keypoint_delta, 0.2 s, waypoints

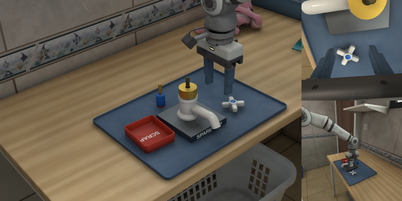R 132 608 1000, 0 100 1, -59 0 81, 57. Camera 698, -3 54 84, 100 6 0

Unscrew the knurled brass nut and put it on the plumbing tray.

R434445478477499487523499510
